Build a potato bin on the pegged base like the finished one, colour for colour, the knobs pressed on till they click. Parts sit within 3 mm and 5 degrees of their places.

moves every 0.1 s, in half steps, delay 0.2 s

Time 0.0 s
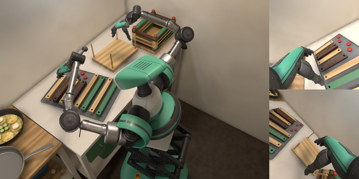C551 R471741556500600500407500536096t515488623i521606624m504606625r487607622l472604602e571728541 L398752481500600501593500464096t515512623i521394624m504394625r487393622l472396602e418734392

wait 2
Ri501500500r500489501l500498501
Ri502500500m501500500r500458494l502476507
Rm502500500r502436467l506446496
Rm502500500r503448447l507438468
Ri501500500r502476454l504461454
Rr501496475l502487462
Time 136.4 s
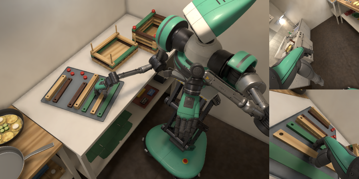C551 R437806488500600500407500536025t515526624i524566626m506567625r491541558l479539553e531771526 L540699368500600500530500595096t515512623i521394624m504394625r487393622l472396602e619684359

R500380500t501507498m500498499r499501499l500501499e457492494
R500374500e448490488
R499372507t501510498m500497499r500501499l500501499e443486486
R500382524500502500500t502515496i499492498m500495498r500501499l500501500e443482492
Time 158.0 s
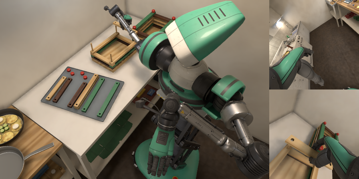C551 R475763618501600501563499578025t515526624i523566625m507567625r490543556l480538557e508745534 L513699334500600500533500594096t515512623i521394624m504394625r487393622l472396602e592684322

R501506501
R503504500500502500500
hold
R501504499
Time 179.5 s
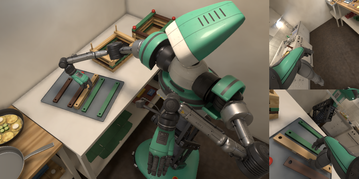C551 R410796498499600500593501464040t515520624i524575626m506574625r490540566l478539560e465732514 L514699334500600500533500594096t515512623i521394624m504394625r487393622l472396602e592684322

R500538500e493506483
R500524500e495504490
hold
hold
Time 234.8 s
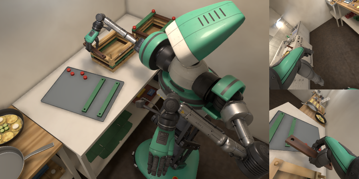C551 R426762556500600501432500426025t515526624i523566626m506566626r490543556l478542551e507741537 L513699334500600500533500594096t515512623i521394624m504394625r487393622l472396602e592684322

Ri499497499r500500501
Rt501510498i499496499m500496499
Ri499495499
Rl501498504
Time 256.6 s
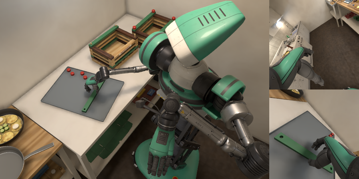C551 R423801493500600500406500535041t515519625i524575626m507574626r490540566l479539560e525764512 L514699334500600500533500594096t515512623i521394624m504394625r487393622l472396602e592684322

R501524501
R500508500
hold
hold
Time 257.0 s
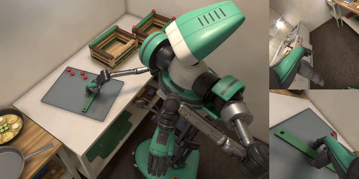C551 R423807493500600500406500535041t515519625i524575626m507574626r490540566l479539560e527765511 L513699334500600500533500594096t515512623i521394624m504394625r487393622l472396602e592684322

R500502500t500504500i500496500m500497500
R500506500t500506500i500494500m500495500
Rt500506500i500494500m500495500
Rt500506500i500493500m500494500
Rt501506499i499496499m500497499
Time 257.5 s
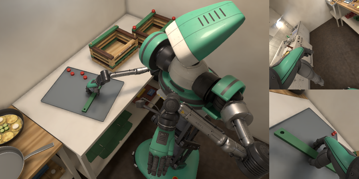C551 R423808493499600500406499535034t515522625i524571626m506571626r490540566l479539560e527765511 L514699334500600500533500594096t515512623i521394624m504394625r487393622l472396602e592684322

Rt502519495i498489497m499491497r500500498l500500498
Rt503530489i498485495m499487494r500500497l501500497
Rt503527490i498487496m499488495
Rt502524492m500489496r500500497l501501497
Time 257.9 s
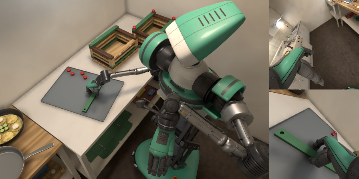C551 R423808493500600500406500535025t515526624i523567625m506567625r490540565l479539559e527765511 L514699334500600500533500594096t515512623i521394624m504394625r487393622l472396602e592684322

Rt502523493r500500497
Rt502521494i499488497m500490497l500500498
Rt502519494i499490497m500491497r500500497l500500498
R501498501t501516496i500492498m500493498l500500498
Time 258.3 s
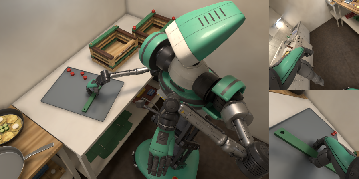C551 R423808493499600500406499535024t515527624i523566625m506567625r491540560l479540555e527765511 L514699334500600500533500594096t515512623i521394624m504394625r487393622l472396602e592684322

R501484501t501514496i499493498m500494498r499501497l500501498
R499462501t501513497l500501498
R497432506t500510498i499495499m499495499
R498408511t501512497i499493499m499494498r500501499l500501498
R498392517500502500500t501513497e471490523
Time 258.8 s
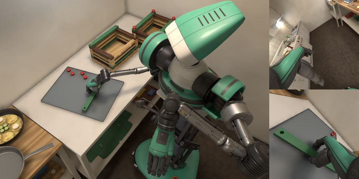C551 R423803493500600500406499535025t515526624i524567625m507567625r490541557l478541552e526764512 L513699334500600500533500594096t515512623i521394624m504394625r487393622l472396602e592684322

R498386520r500501499e460488523
R496382523t501512497i500494498m500495498r500501499e452488521
R494386530499502499500t501511497e447488517
R494410557499504499500t501510498i500495499m500496499r500501499e460486518
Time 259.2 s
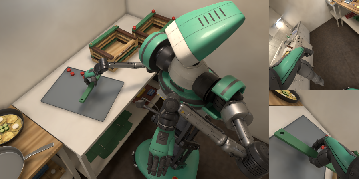C551 R423779497499600500407499536025t515526624i523567626m506567625r490542556l478542551e518762516 L514699334500600500533500594096t515512623i521394624m504394625r487393622l472396602e592684322

R493438585500506500500i499495499
R494470608500508500500t501514497i499494499m500494498
R497488616500510500500t501513497i499493498
R503498619500510500500t501512497i499494498m500494498
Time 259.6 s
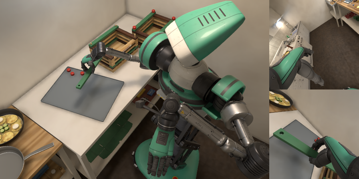C551 R421762511499600500408499539026t515526624i524567626m506567625r490543556l478542551e513759520 L513699333500600500533500594096t515512623i521394624m504394625r487393622l472396602e592684322

R512500618503510500500t501510497m500495498
R523500615503510500500t501510498i499495499
R534498612501510501500e528490514
R549498606500512500500t501515496i499493498m499493497e535492512
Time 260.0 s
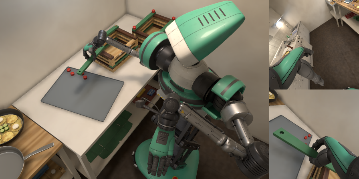C551 R422762537500600500411500545026t515526624i524567625m507567625r490543556l478542551e517758522 L513699334500600500533500594096t515512623i521394624m504394625r487393622l472396602e592684322

R563500600500512500500e540494506
R578500589501510501500t501514496m499494498
R588498579503510500500
R596498570501512499500
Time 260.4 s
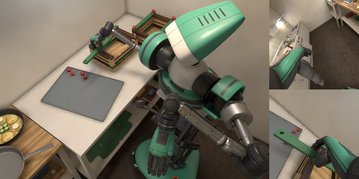C551 R432762557500600500414500552025t515526624i524566625m506567625r490543556l478542551e522757524 L513699334500600500533500594096t515512623i521394624m504394625r487393622l472396602e592684322

R598498562500512500500t501516496i499492498m500493498
R595500553500510500500t501517495m500492497
R587500544501508499500i499491498
R565502532
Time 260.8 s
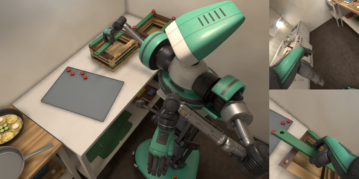C551 R455761574499600501420499559025t514527624i524567625m506567625r490543556l478542551e536757521 L513699334500600500533500594096t515512623i521394624m504394625r487393622l472396602e592684322

R542502519500502500500
R519502509500502500500t502516496i499492498
hold
Rt502515496m500493497
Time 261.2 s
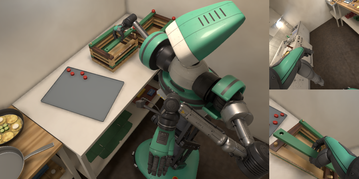C551 R467761580499600501421499562025t514527624i524566625m506567625r490543556l478542551e542756519 L514699334500600500533500594096t515512623i521394624m504394625r487393622l472396602e592684322

hold
Rt501514497i499493498m500493498l501499504
hold
Rl501499504
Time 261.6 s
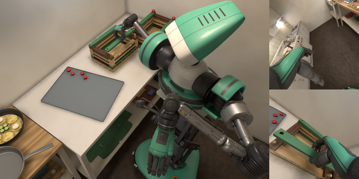C551 R467762581500600502422499562025t514527624i524566625m507567625r490543556l478542551e541756519 L513699334500600500533500594096t515512623i521394624m504394625r487393622l472396602e592684322

Rl502498503
hold
Rl502498502
hold
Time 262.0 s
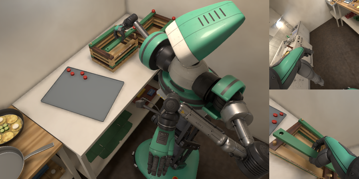C551 R467762581500600502422499562025t514526624i524566625m507567625r490543556l479539555e541756519 L513699334500600500533500594096t515512623i521394624m504394625r487393622l472396602e592684322

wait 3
R510498492
R518498484500502500500
R523502480500504500500
R522506482
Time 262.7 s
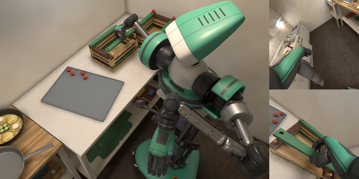C551 R469762579500600502422499563025t514526624i524566625m507567625r490543556l480538557e543757517 L513699334500600500533500594096t515512623i521394624m504394625r487393622l472396602e592684322

R515508486
R505510494
R500510497
R499508499
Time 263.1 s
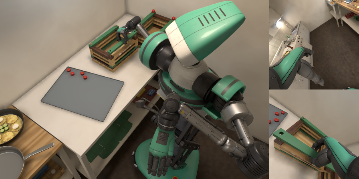C551 R472763576499600502423498564025t514526624i524566625m507567625r490543556l480538557e545758514 L514699334500600500533500594096t515512623i521394624m504394625r487393622l472396602e592684322

R499506501
R500504503
R501502501
R503502500
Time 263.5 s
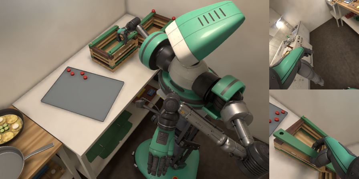C551 R472765576500600502423499564025t514526624i524566625m507567625r490543556l480538557e546759513 L513699334500600500533500594096t515512623i521394624m504394625r487393622l472396602e592684322

R501504499
R500502497
R500502497
R500502500
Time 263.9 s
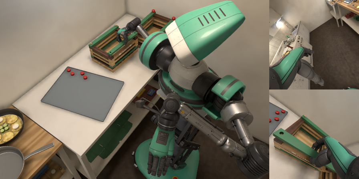C551 R472766576500600502423499564025t514526624i524566625m507567625r490543556l480538557e546759512 L513699334500600500533500594096t515512623i521394624m504394625r487393622l472396602e592684322

hold
hold
hold
R500510500
R500520500
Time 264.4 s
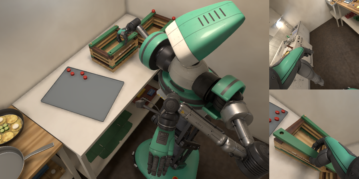C551 R472766576500600502423499564025t514526624i524566625m507567625r490543556l480538557e546759512 L513699334500600500533500594096t515512623i521394624m504394625r487393622l472396602e592684322

R500524500
R500522500
hold
R500504500
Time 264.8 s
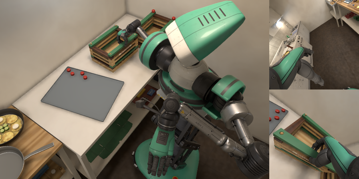C551 R472770576500600502423499563025t514526624i524566625m507567625r490543556l480538557e546760510 L514699334500600500533500594096t515512623i521394624m504394625r487393622l472396602e592684322

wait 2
R500500500t501511498i499495499m500495499l500499501
Rt500504500i500498500m500498500
Rt500499500i500501500m500501500l500501500
Rt500499500i500501500m500501500l500501499
R500500500t500498500i500502500m500502500
Rt500498500i500503500m500503500l501500500
Rt500494500i500506500m500506500r500499502l501500501
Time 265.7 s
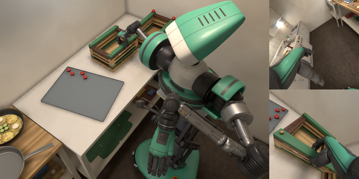C551 R472771576500600502423499564029t514524625i524568626m507568626r490543555l479538557e546760509 L514699334500600500533500594096t515512623i521394624m504394625r487393622l472396602e592684322

Rr500499504l500500502
Rt501497500r500497505l500501502
Rr500498506
R499488499r500499503l500501501
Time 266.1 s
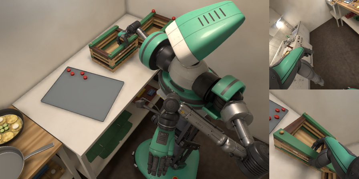C551 R472771576500600502423499564039t514519625i524573626m507574626r490542558l479538558e546760509 L514699334500600500533500594096t515512623i521394624m504394625r487393622l472396602e592684322

R496468499r500500502
R470462492500494500500r500500502
R434470478500484500500
R403484467500476500500r500500502
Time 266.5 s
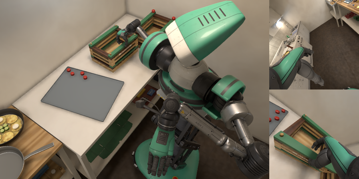C551 R470766575499600502422499562040t515519625i524574626m507574626r490540563l479539559e545759513 L514699334500600500533500594096t515512623i521394624m504394625r487393622l472396602e592684322

R388496463500474500500r500500502
R382506461500472500500r500500502
R382512461500472500500
R383518459500472500500
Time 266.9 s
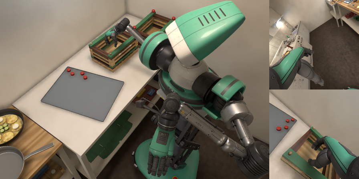C551 R447765568500600501411499546040t515519625i524574626m507574626r490540565l479539559e532757521 L513699334500600500533500594096t515512623i521394624m504394625r487393622l472396602e592684322

R383520459499472501500
R388532460500474503500
R393546463500474503500
R396558466500476503500
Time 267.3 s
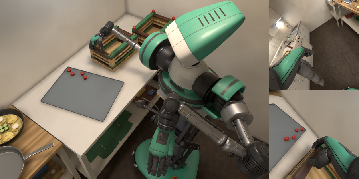C551 R422770559500600501404500527040t515519625i524574626m507574626r490540566l479539559e517755526 L514699334500600500533500594096t515512623i521394624m504394625r487393622l472396602e592684322

R396562466500476503500
R398564464500476503500
R399564466500476503500
R403562467499476501500
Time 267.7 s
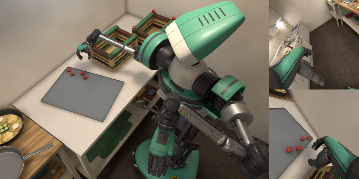C551 R399784551500600500400500509040t515519625i524574626m507574626r490540566l479539559e501752525 L514699334500600500533500594096t515512623i521394624m504394625r487393622l472396602e592684322

R409558469500478503500
R425546476500484503500
R448530483500488503500
R473516489
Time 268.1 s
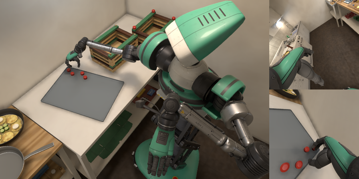C551 R380796545501600500400501494040t515519625i524574626m507574626r490540566l479539559e483745522 L513699334500600500533500594096t515512623i521394624m504394625r487393622l472396602e592684322

hold
R500502500
hold
R500500500500500500500
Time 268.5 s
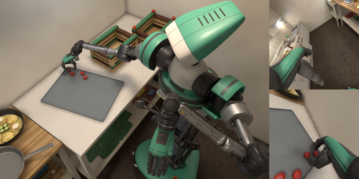C551 R377798543500600500400500491040t515519625i524574626m507574626r490540566l479539559e479744520 L513699334500600500533500594096t515512623i521394624m504394625r487393622l472396602e592684322

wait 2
R500500500
hold
R501502499
R503508494
R504518493
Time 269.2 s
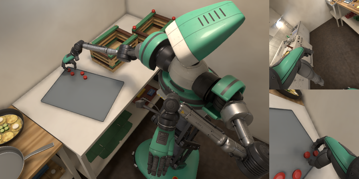C551 R377798543500600500400500491040t515519625i524574626m507574626r490540566l479539559e479744520 L513699334500600500533500594096t515512623i521394624m504394625r487393622l472396602e592684322

R503526494
R501532496
R500534497
R501528499
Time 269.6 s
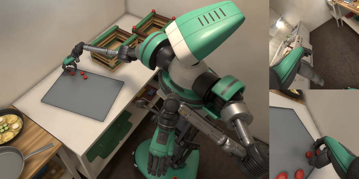C551 R377803542500600500400500491040t515519625i524574626m507574626r490540566l479539559e479745519 L513699334500600500533500594096t515512623i521394624m504394625r487393622l472396602e592684322

hold
R500502500
hold
Rt500502500i500499500m500499500
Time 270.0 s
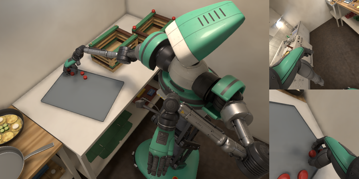C551 R378807542500600500400500491040t515519625i524574626m507574626r490540566l479539559e478745517 L513699334500600500533500594096t515512623i521394624m504394625r487393622l472396602e592684322

R500500500t500508500i500493500m500493500
R500504500t500512500i500488500m500488500
R500506500t501510498i500495499m499495499r500500499
Rt500502500i500498500m500498500r500500501
Rt500503499i500498499m500498499
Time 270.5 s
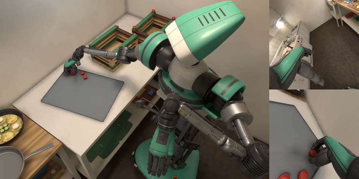C551 R377808542500600500400500491022t515528625i524565626m507566626r490540566l479539559e478745517 L513699334500600500533500594096t515512623i521394624m504394625r487393622l472396602e592684322

Rt501513496i499491498m500490497r500500499l500500499
Rt502526491i498485496m499485495r500500497l500500497
Rt503533486i497483494m499483492
Rt502528489i498486496m499485494r500500497l501501497
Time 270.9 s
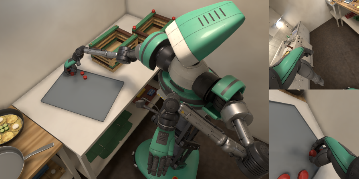C551 R377808542500600500400500491019t515530624i524563625m506565625r490540565l479539558e478745517 L513699334500600500533500594096t515512623i521394624m504394625r487393622l472396602e592684322

Rt501520493i499491497m500490496r500500497l501501498
Rt501515495i499493498m500492497l501501498
Rt500511497i499495499m500494498r500500497l500500498
Rt500510497i499496499l500500498
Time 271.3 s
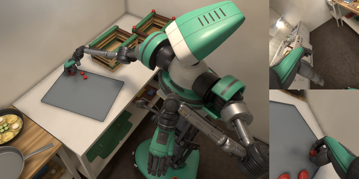C551 R378808542500600500400500491019t515530624i524563625m507564625r491540561l479540555e478745517 L514699334500600500533500594096t515512623i521394624m504394625r487393622l472396602e592684322

R500488500t500512497r500500497l500500498
R501468501l500501498
R517446502500504500500r499501498
R541428505500512500500i499495498l500501499
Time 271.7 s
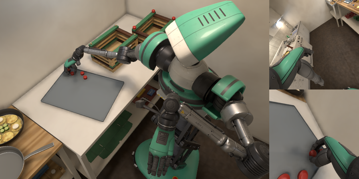C551 R378805542500600500400500491019t515529624i524563625m507565625r491540558l479540552e479745518 L513699334500600500533500594096t515512623i521394624m504394625r487393622l472396602e592684322

R566418508500518500500t501513496i499494498m499493497l500501499
R583414510500524500500t501515496m499492497r500501499
R591416512499526499500t502518494i499492497m499491496
R593416514499526499500t502521493i499491497m500489496r500502499
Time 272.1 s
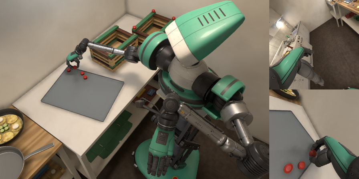C551 R390788544499600501400499503019t515529624i524563625m506564625r490541557l478542551e495751524 L513699334500600500533500594096t515512623i521394624m504394625r487393622l472396602e592684322

R593418514500528497500
R594418512500528497500t502522492i498490497m500488495
R597424512499528499500
R603432515499528499500t502522493
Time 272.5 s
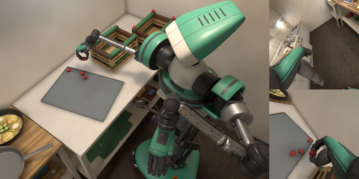C551 R410770546498600501403498523018t515530624i524562625m506564625r490543556l478542551e510754526 L513699334500600500533500594096t515512623i521394624m504394625r487393622l472396602e592684322

R610452516500532497500t501521493
R617476517500534497500
R617496517499534499500
R610508516497532497500t501520494m500489496
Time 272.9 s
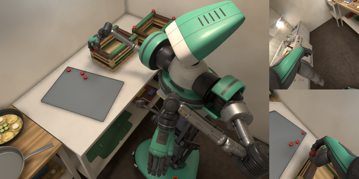C551 R433759550498600501411498545018t515530624i523563625m506564625r490543556l478542551e524758522 L513699334500600500533500594096t515512623i521394624m504394625r487393622l472396602e592684322

R587514511498526496500t501519494i499491497
R560516508500518497500
R533514505t502519494m499490496
Rt501512497i499495499m499493497
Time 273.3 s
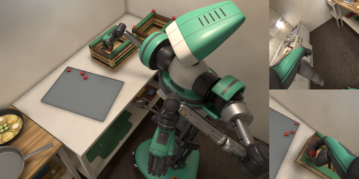C551 R452761552499600501421498561018t515530624i524562625m507564625r490543556l478542551e538761514 L514699334500600500533500594096t515512623i521394624m504394625r487393622l472396602e592684322

R503502500
hold
hold
R500500500
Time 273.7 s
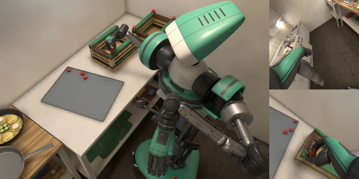C551 R454762552499600501421499562019t515529624i524562625m506564625r490543556l478542551e539761513 L513699334500600500533500594096t515512623i521394624m504394625r487393622l472396602e592684322

hold
Rt501512497m500494498
R500500500500502500500
Rt501511497
Ri499495499
R497500497
R493500493
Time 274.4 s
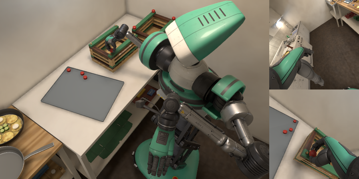C551 R454762552499600501422499562019t515529624i524562625m506564625r490543556l478542551e539761513 L513699334500600500533500594096t515512623i521394624m504394625r487393622l472396602e592684322

R489502488
R486506485
R489508488501498501500
R494510495
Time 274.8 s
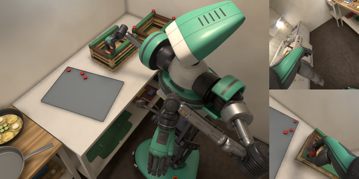C551 R452763551499600501422499563019t515529624i524563626m506564625r490543556l478542551e538761512 L514699334500600500533500594096t515512623i521394624m504394625r487393622l472396602e592684322

R499510499t501510498
R499508499
R500506500
R499506501i499496498m500495498
